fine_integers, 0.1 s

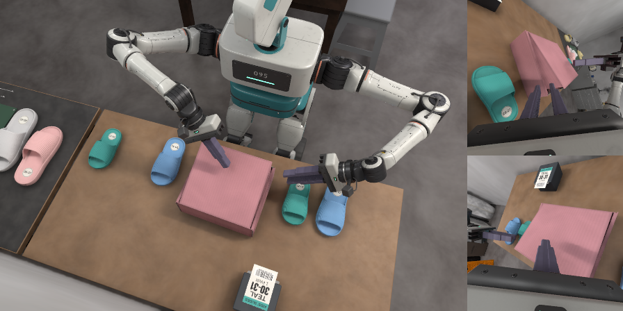R 467 -12 192, 24 58 -78, 21 -81 -54, 0. L 427 190 140, 18 -86 -48, -18 -51 84, 24. Base. Camera 870 191 1178, -40 -17 -90, -33 94 -3
46709,-1246,19209,-24985,-1700,-3936,0,42716,18962,13965,20886,-835,3046,2438,0,0,0

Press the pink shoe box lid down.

43286,-1181,17511,-24966,-1755,-3748,323,48734,21588,13068,20015,328,3358,2438,-10,0,1
